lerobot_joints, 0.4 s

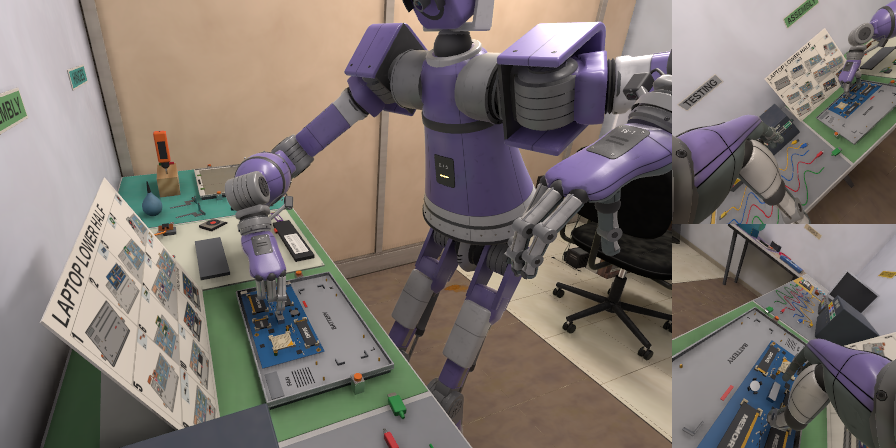R joints 57 36 -52 99 69 -65 -32, 450 -62 53, -1 -1 -100, 27 96 -1, 30, tips 16 16 124, 16 78 125, 6 44 69, -10 42 60. L joints 86 116 -58 127 113 -55 -14, 324 382 317, 0 0 -100, -90 44 0, 96, tips 15 12 123, 21 -106 124, 4 -106 125, -13 -107 122. Torso joints 476. Base. Camera 748 538 528, -54 -72 -43, -80 60 -1
{"right_j1.pos": 57.2, "right_j2.pos": 36.1, "right_j3.pos": -51.5, "right_j4.pos": 99.1, "right_j5.pos": 68.7, "right_j6.pos": -64.6, "right_j7.pos": -31.5, "right_grip.pos": 31, "right_thumb_x.pos": 15.7, "right_thumb_y.pos": 16.2, "right_thumb_z.pos": 124.5, "right_index_x.pos": 15.5, "right_index_y.pos": 77.7, "right_index_z.pos": 125.1, "right_middle_x.pos": 6.3, "right_middle_y.pos": 44.2, "right_middle_z.pos": 68.7, "right_ring_x.pos": -10.2, "right_ring_y.pos": 41.7, "right_ring_z.pos": 60.5, "left_j1.pos": 85.8, "left_j2.pos": 115.9, "left_j3.pos": -58.3, "left_j4.pos": 127.2, "left_j5.pos": 112.5, "left_j6.pos": -55.1, "left_j7.pos": -14.1, "left_grip.pos": 100, "left_thumb_x.pos": 15.1, "left_thumb_y.pos": 12.0, "left_thumb_z.pos": 123.1, "left_index_x.pos": 21.1, "left_index_y.pos": -105.7, "left_index_z.pos": 124.2, "left_middle_x.pos": 4.0, "left_middle_y.pos": -106.2, "left_middle_z.pos": 125.3, "left_ring_x.pos": -12.5, "left_ring_y.pos": -106.9, "left_ring_z.pos": 121.5, "t1.pos": 476.3, "forward.pos": 0.0, "left.pos": 0.0, "turn_left.pos": 0.0}

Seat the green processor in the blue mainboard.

{"right_j1.pos": 55.7, "right_j2.pos": 46.7, "right_j3.pos": -44.7, "right_j4.pos": 98.2, "right_j5.pos": 85.2, "right_j6.pos": -70.8, "right_j7.pos": -36.8, "right_grip.pos": 31, "right_thumb_x.pos": 15.3, "right_thumb_y.pos": 16.2, "right_thumb_z.pos": 124.5, "right_index_x.pos": 14.7, "right_index_y.pos": 77.1, "right_index_z.pos": 125.1, "right_middle_x.pos": 6.3, "right_middle_y.pos": 43.2, "right_middle_z.pos": 73.7, "right_ring_x.pos": -10.1, "right_ring_y.pos": 40.2, "right_ring_z.pos": 66.0, "left_j1.pos": 85.7, "left_j2.pos": 115.9, "left_j3.pos": -58.3, "left_j4.pos": 127.2, "left_j5.pos": 112.4, "left_j6.pos": -55.1, "left_j7.pos": -14.1, "left_grip.pos": 100, "left_thumb_x.pos": 15.1, "left_thumb_y.pos": 12.0, "left_thumb_z.pos": 123.1, "left_index_x.pos": 21.1, "left_index_y.pos": -105.7, "left_index_z.pos": 124.2, "left_middle_x.pos": 4.0, "left_middle_y.pos": -106.2, "left_middle_z.pos": 125.3, "left_ring_x.pos": -12.5, "left_ring_y.pos": -106.9, "left_ring_z.pos": 121.5, "t1.pos": 476.3, "forward.pos": 0.0, "left.pos": 0.0, "turn_left.pos": 0.0}
